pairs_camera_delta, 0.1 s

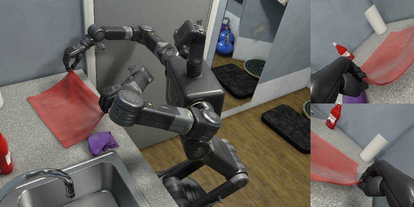R -423 -172 1563, -32 83 47, -74 9 -67, 0, tips 16 47 123, 17 61 124, 4 47 125, -12 49 122, -27 51 109. L -219 16 1363, -36 77 53, 89 11 45, 0, tips 15 -35 125, 22 -51 126, 4 -49 126, -13 -47 122, -28 -49 109. Base. Camera 1920, 9 -77 -64

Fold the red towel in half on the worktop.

R: position x=+7 y=-10 z=-2 rotation rx=-0.8 ry=-0.7 rz=+0.4 grip=+1 thumb thumb_x=+6 thumb_y=+38 thumb_z=-25 index index_x=+3 index_y=-22 index_z=-10 middle middle_x=+1 middle_y=-12 middle_z=-7 ring ring_x=+0 ring_y=+0 ring_z=+0 little little_x=+0 little_y=+1 little_z=+0 | L: position x=+8 y=-8 z=-3 rotation rx=-0.4 ry=-0.6 rz=+0.7 thumb thumb_x=+7 thumb_y=-45 thumb_z=-27 index index_x=-5 index_y=+28 index_z=-15 middle middle_x=+1 middle_y=+15 middle_z=-9 ring ring_x=+0 ring_y=-1 ring_z=+0 little little_x=+0 little_y=+0 little_z=+0 | base forward=+0 left=+0 turn_left=+0.0
